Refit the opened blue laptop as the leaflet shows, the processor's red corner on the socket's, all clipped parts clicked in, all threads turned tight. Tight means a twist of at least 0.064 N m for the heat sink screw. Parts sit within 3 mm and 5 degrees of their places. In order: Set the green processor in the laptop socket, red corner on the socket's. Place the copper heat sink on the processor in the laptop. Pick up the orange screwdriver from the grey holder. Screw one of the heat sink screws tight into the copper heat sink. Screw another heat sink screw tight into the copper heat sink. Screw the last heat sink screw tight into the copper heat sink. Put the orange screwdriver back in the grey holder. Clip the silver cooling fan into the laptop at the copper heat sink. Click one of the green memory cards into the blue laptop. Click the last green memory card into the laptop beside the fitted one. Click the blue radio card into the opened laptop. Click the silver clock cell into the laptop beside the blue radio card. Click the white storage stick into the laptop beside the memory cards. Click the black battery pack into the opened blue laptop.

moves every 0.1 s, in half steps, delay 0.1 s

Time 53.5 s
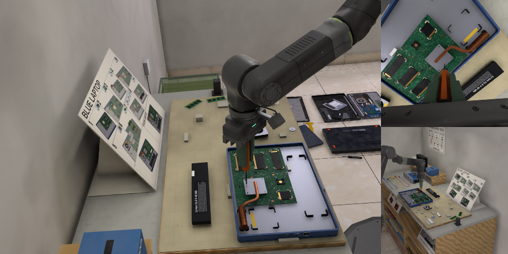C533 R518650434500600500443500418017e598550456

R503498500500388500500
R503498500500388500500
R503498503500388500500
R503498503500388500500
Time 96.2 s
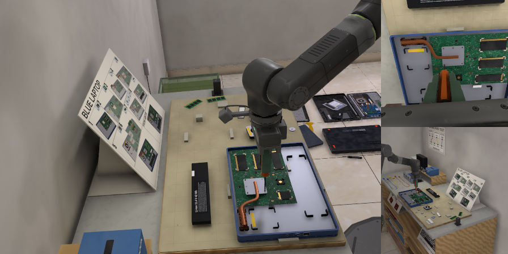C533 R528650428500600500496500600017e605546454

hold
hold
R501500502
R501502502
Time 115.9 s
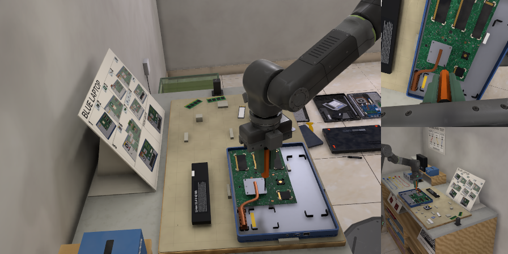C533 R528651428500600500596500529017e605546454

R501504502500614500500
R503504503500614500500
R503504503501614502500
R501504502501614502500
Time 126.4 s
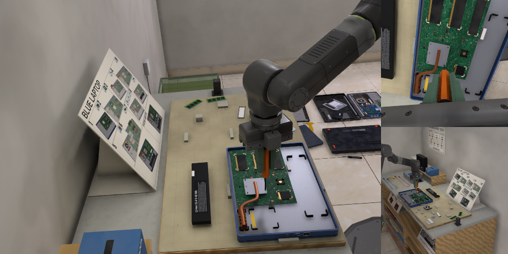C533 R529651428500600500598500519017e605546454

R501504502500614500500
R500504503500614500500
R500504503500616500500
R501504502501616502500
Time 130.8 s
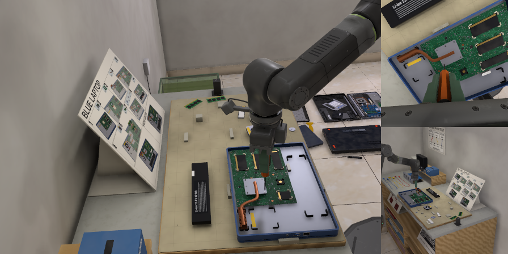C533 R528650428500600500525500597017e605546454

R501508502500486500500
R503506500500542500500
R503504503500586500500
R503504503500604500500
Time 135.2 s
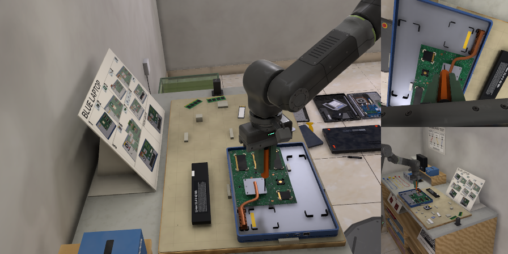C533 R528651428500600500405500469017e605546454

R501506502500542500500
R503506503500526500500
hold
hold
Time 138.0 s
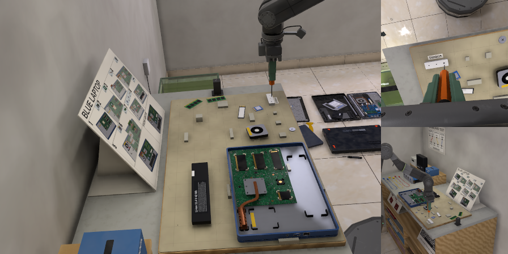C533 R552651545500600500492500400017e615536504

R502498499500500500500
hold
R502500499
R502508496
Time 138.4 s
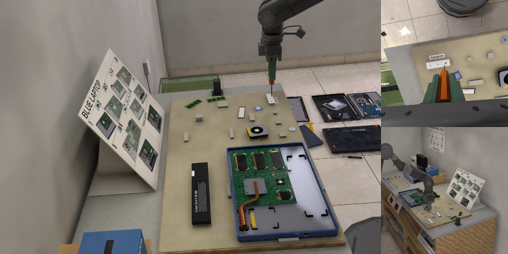C533 R552651545500600500492500400017e614536505

R501514492
R502514493
R503510497
R502506499
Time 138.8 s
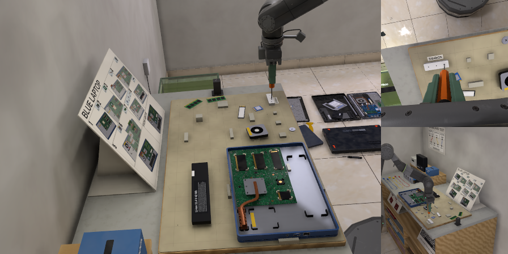C533 R552654544500600500492500400017e613537505

R502504499
R502502499
hold
hold
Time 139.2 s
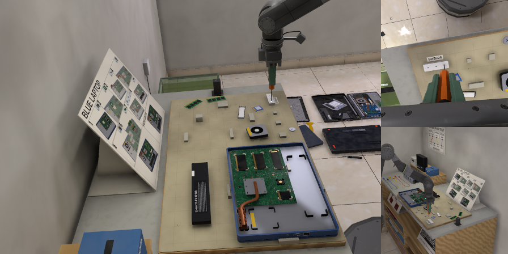C533 R552655544500600500492500400017e612537505

hold
hold
R502498499
R502498496
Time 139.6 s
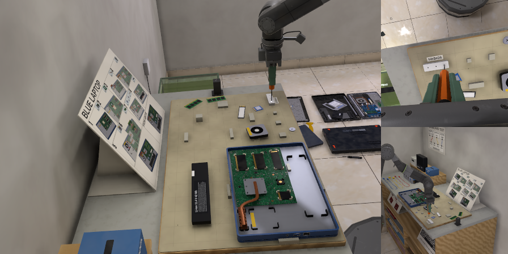C533 R552655544500600500492500400017e612537505

hold
hold
hold
hold
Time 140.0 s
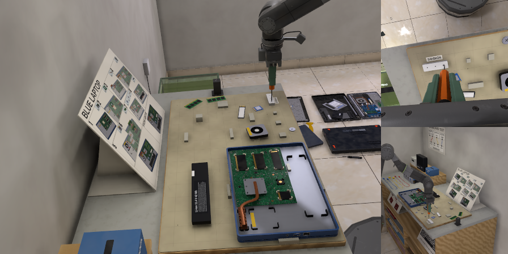C533 R552655543500600500492500400017e612537505

R501476492501492502500
R496454477501478504500
R490452443501448504500
R483464411501420502500
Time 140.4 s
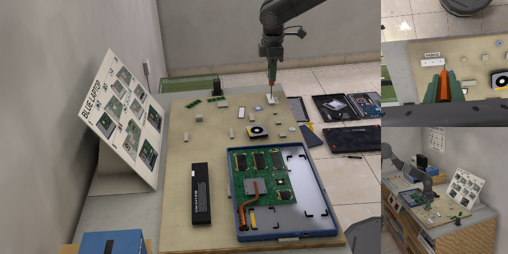C533 R551648540498600500505501400017e616535503

R477474395503408500500
R476480394502404499500
R477486392499402498500
R477490392499400498500
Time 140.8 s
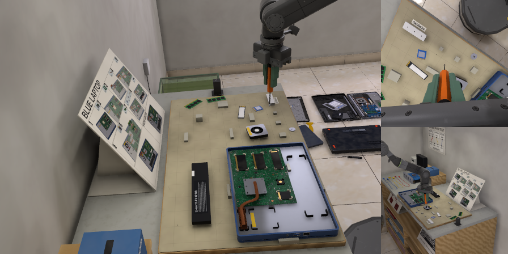C533 R546643517498600501569502428017e619532493

R477492392500400500500
R477494389500402500500
R477494389500402500500
R476496391500402500500
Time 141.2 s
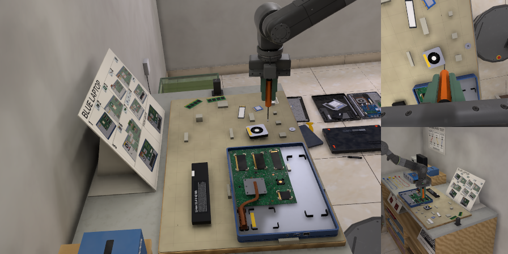C533 R540642492499600500600501496017e618532484

R476500391499402498500
R477502389499402498500
R476502388498402501500
R476504388498404501500
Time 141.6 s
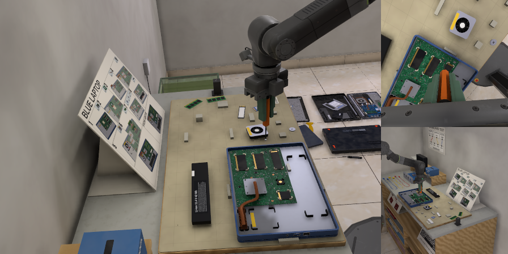C533 R535642467500600500575500566017e615535475

R479508394498408501500
R479514404498416501500
R483520427500436500500
R490524453499458498500
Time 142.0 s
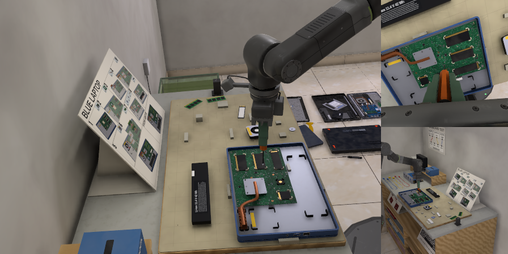C533 R530645445499600500518500598017e609540464

R496516477499480498500
R500504494500494500500
hold
hold
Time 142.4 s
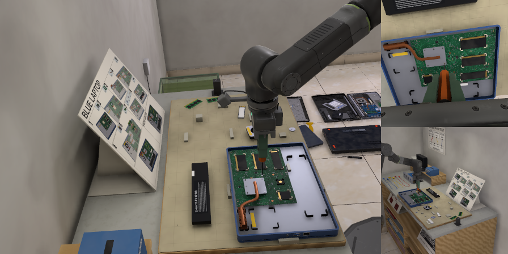C533 R528648440500600500504500600017e606543460

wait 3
R503498503
hold
hold
R501498502
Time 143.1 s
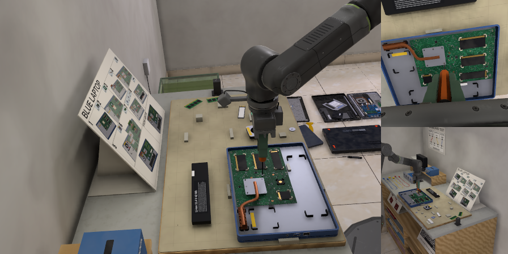C533 R528648440500600500504500600017e606543460

hold
R501502502
R501506502
R500506500
R500506500
R503504500
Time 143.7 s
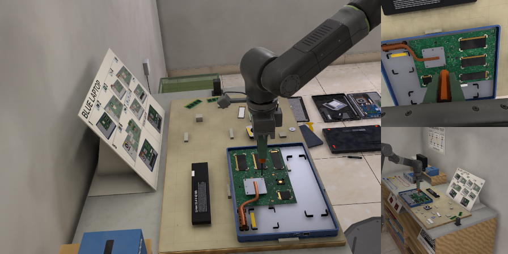C533 R528649440500600500504500600017e606543460

R504502502
R503502500
R501502502
hold
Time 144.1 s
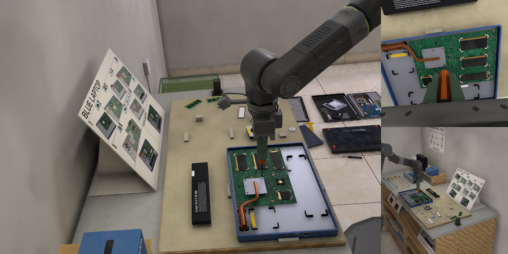C533 R528650440500600500504500600017e605544460

hold
R501498502
R501494502
hold
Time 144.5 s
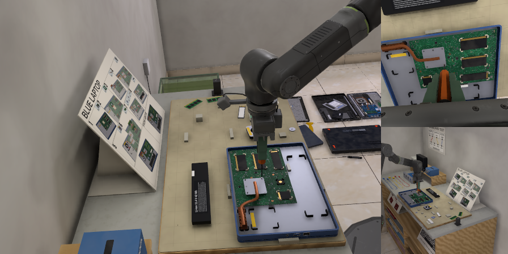C533 R528650440500600500504500600017e605544460

R504496502
R504500502
R501502502
R501502502
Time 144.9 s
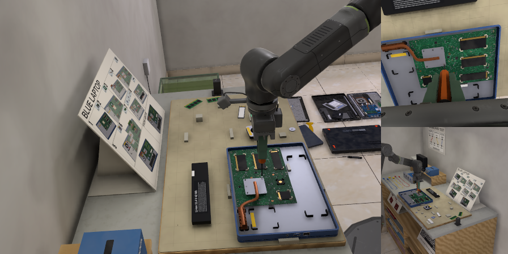C533 R528649440500600500504500600017e606543460

R503502500
hold
hold
R503502503
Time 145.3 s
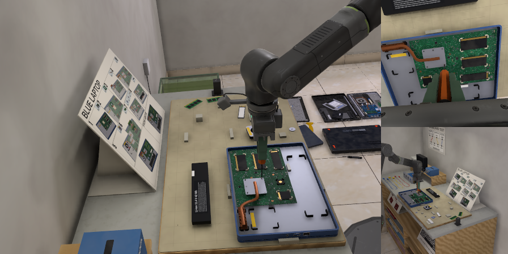C533 R528650440500600500504500600017e605544460

hold
hold
hold
R503496503
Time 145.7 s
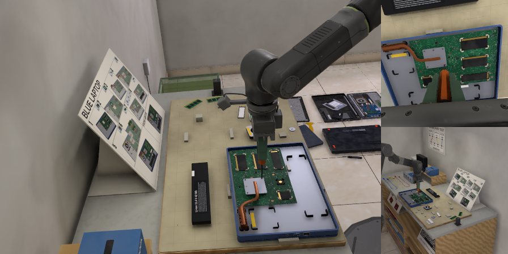C533 R528650440500600500504500600017e605544460

R503492503
hold
hold
R501500502
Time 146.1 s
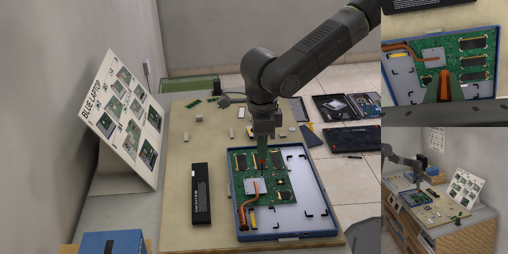C533 R528649440500600500504500600017e606543460

R501502502
R503504500
hold
R503502500
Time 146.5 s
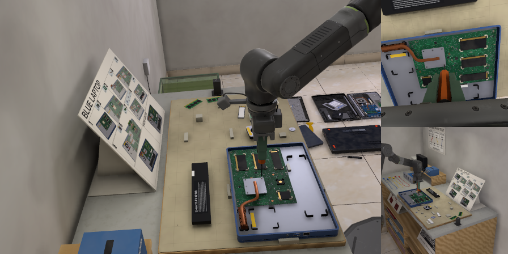C533 R528650440500600500504500600017e605544460

hold
hold
hold
R498496501
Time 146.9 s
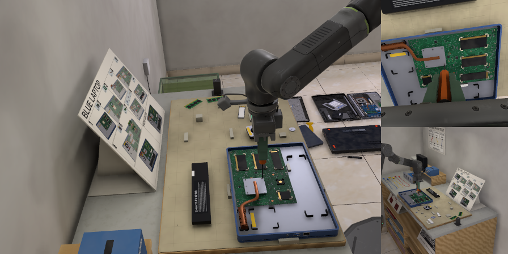C533 R529650440501600500504500600017e605544460

R498492501
hold
hold
R504500502
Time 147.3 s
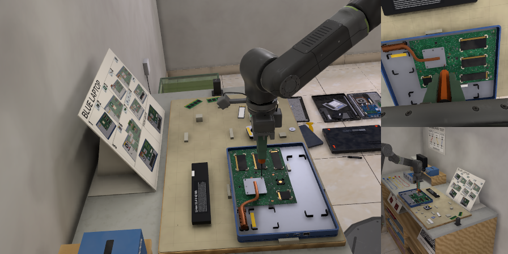C533 R528649440500600500504500600017e605543460

R504502502
R501502502
R501502502
hold
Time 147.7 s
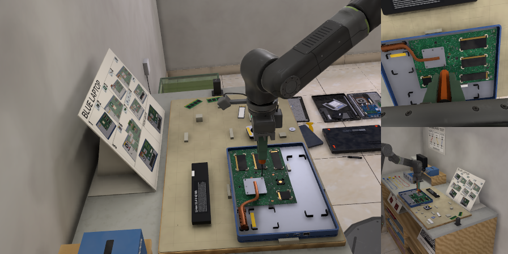C533 R528650440500600500504500600017e605544460

hold
hold
R503502500
R503504500500508500500
R503504500500548500500
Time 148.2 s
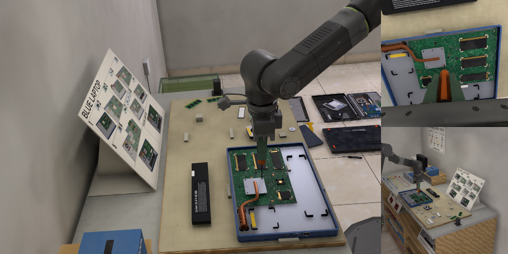C533 R528650440500600500504500600017e605544460

R501504502500590500500
R501504502500608500500
R501504502498612501500
R501504502498612501500
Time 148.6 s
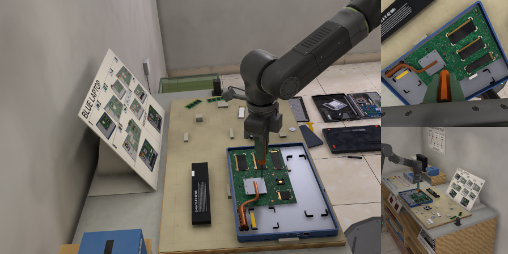C533 R528650440501600500557499582017e605544460

R501504502500614500500
R501504502501614502500
R501504502501612502500
R501504502501612502500
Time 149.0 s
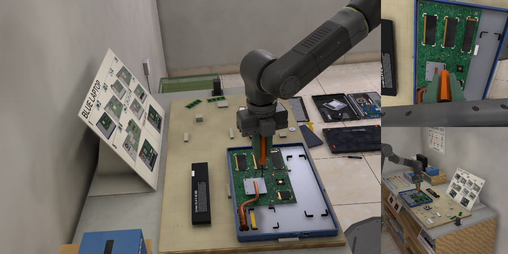C533 R528650440500600500599500511017e605544460

R500504503500614500500
R500504503500614500500
R501504502501612502500
R501504502501612502500
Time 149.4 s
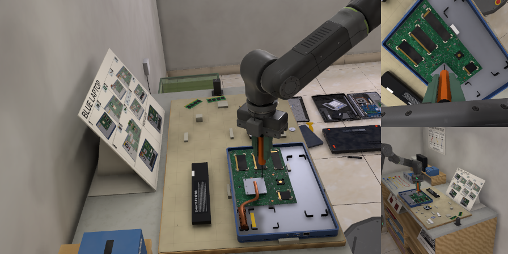C533 R528650440501600499573499432017e605544460

R503504503501612502500
R501504504500614500500
R501504504500614500500
R501504502500612500500
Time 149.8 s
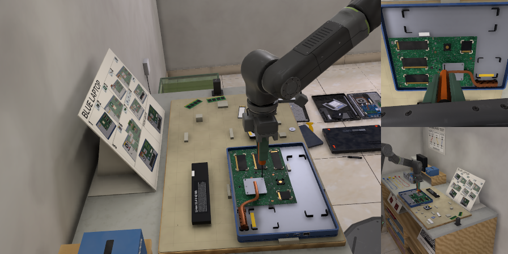C533 R528650440500600500496500400017e605544460

R501504502503612500500
R501504502503612500500
R503504503500614500500
R503504503500614500500
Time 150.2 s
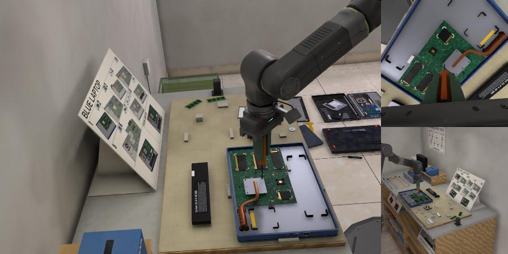C533 R528650440500600500422500437017e605544460

R503504503501604502500
R501504502501564502500
R503504503500524500500
hold
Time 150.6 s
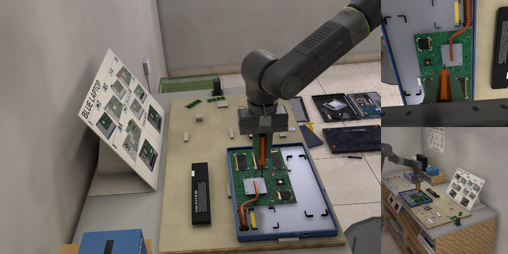C533 R528650440500600500400500502017e605544460

hold
R501498502
R501492502502492499500
R501492502500452500500
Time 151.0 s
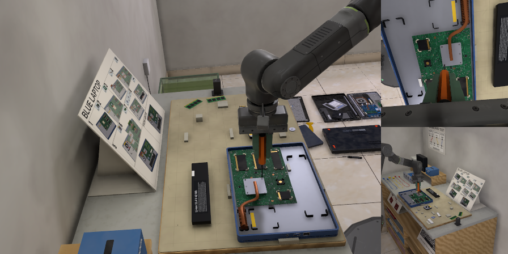C533 R528650440500600500400500505017e605544460

R501494502500410500500
R503498503500392500500
R503498500500388500500
R503498500500388500500
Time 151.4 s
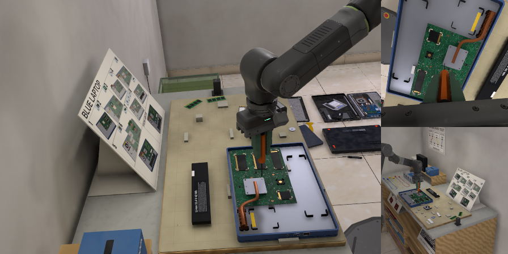C533 R528650441500600500414500450017e605543460

R503498500500390500500
R501498502500390500500
R501498502500388500500
R501498502500388500500
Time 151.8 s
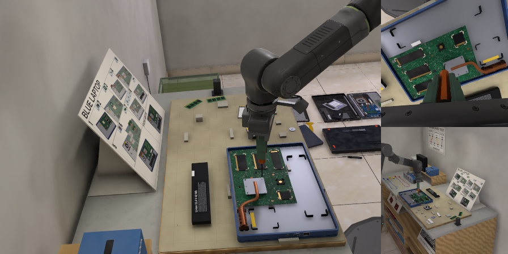C533 R528650440500600500481500402017e606543460

R503498500500388500500
R503498500499388498500
R501498502499388498500
R501498502500388500500
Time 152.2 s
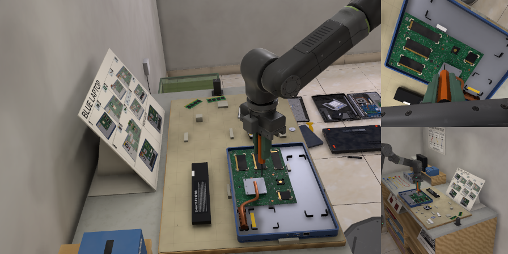C533 R528649440500600500562500422017e605543460

R504498502498388501500
R503498500498388501500
R501498502500390500500
R501500502500390500500
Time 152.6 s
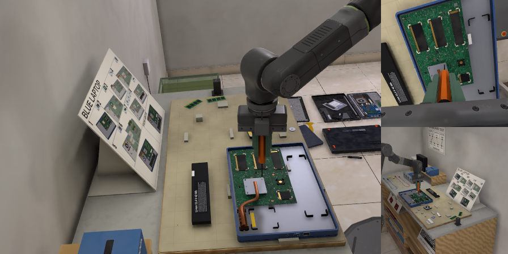C533 R528649440500600500600500496017e606543460

R503500500500388500500
R503498500498388501500
R503498500498388501500
R503498503500388500500
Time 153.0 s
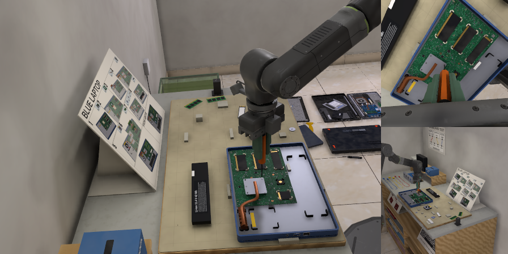C533 R528650440500600500569500572017e605543460

R501498502500396500500
R503504500500436500500
R503508500500486500500
R501506502500544500500
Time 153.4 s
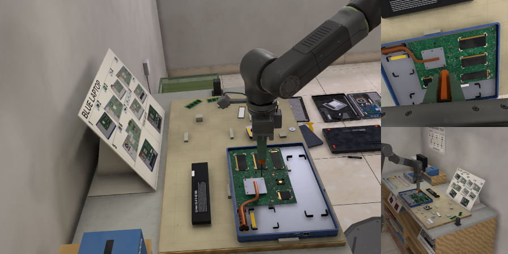C533 R528650440500600500506500600017e605544460

R501504502498590501500
R501504502498610501500
R501504502500614500500
R501504502500614500500
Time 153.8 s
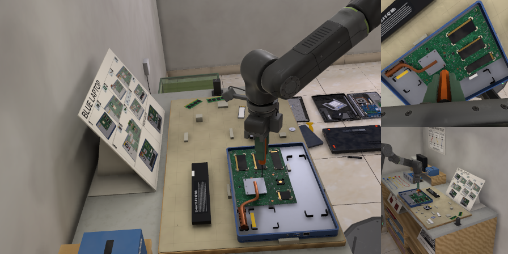C533 R528650441500600500557500582017e605544460

R501504502501614502500
R501504502501614502500
R500504503501614502500
R500504503500614500500
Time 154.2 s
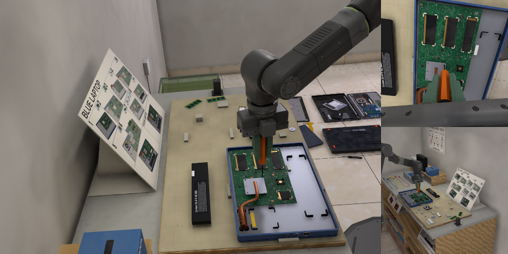C533 R529650440500600500599500511017e605544460

R500504503500614500500
R501504502501614502500
R501504502501614502500
R501504502501614502500
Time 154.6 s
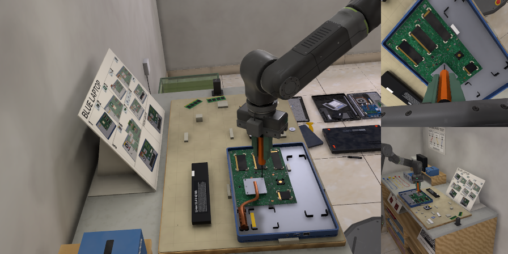C533 R528651440500600500573500432017e605544460

R501504504500614500500
R501504504500614500500
R503504503500614500500
R501504502503614500500
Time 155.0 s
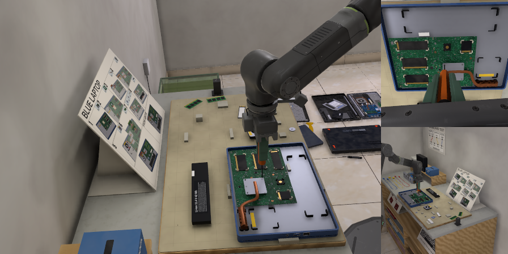C533 R528651440500600499496499400017e605544460

R501504502503614500500
R503504503500612500500
R503504503500612500500
R503504503500614500500
